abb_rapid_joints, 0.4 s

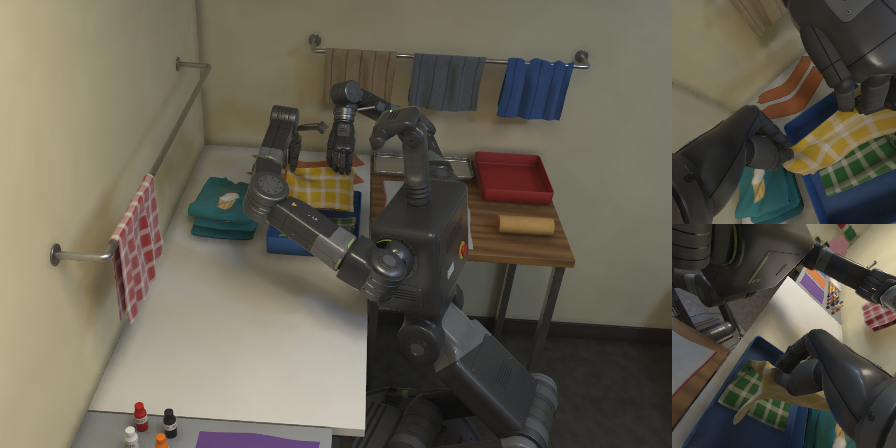R joints 101 63 -57 111 136 -99 -47, 342 -225 219, 0 1 -100, -36 93 1, 0, tips 15 38 124, 23 53 126, 5 51 127, -13 48 122, -28 49 109. L joints 120 2 -84 73 105 -65 6, 485 -170 221, -1 1 -100, -36 93 1, 0, tips 14 -38 125, 17 -52 126, 4 -50 125, -12 -47 121, -28 -49 109. Torso joints 183. Base. Camera -354 1490 1246, 32 -77 -55, -91 -41 4
T_ROB_R: MoveAbsJ [101.4,62.6,-56.9,110.8,136.1,-98.6,-47.1], vmax, fine, tool0;
T_ROB_R: g_MoveTo 0.0;
T_ROB_R: Set_thumb [15.3,37.8,124.3];
T_ROB_R: Set_index [22.5,52.5,126.0];
T_ROB_R: Set_middle [4.6,51.1,126.8];
T_ROB_R: Set_ring [-13.1,48.4,122.4];
T_ROB_R: Set_little [-27.6,48.8,109.2];
T_ROB_L: MoveAbsJ [119.8,1.7,-84.2,73.3,104.6,-65.3,5.8], vmax, fine, tool0;
T_ROB_L: g_MoveTo 0.0;
T_ROB_L: Set_thumb [14.3,-37.6,125.1];
T_ROB_L: Set_index [17.3,-52.0,125.8];
T_ROB_L: Set_middle [4.1,-49.9,125.2];
T_ROB_L: Set_ring [-12.1,-47.3,121.4];
T_ROB_L: Set_little [-28.0,-49.3,109.1];
Set_torso [183.2];
Set_base [0.0,0.0,0.0];

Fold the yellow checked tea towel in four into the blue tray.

T_ROB_R: MoveAbsJ [99.2,67.2,-58.1,103.1,134.4,-105.0,-58.3], vmax, fine, tool0;
T_ROB_R: Set_thumb [17.6,60.9,115.0];
T_ROB_R: Set_index [19.8,39.0,119.9];
T_ROB_R: Set_middle [4.9,41.9,122.2];
T_ROB_R: Set_ring [-12.8,47.4,122.0];
T_ROB_R: Set_little [-27.5,48.8,109.2];
T_ROB_L: MoveAbsJ [117.7,-10.9,-84.3,55.2,104.1,-65.1,-0.7], vmax, fine, tool0;
T_ROB_L: Set_thumb [17.8,-64.4,113.8];
T_ROB_L: Set_index [19.6,-36.0,119.2];
T_ROB_L: Set_middle [4.7,-44.1,122.2];
T_ROB_L: Set_little [-27.5,-49.8,109.1];
Set_torso [184.1];
Set_base [-0.2,0.0,0.0];
